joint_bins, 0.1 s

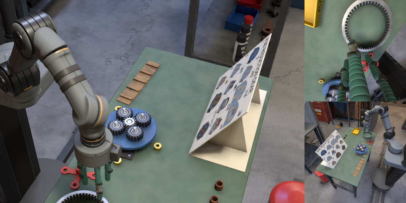R joints 48 -21 27 99 -17 63 -18, 496 -283 106, 0 0 -100, -44 -90 0, 59. Torso joints 753. Base. Camera 858 -919 1135, -22 68 -70, 94 34 3

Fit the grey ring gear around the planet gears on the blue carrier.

126 131 126 143 132 112 159 87 128 128 128 128
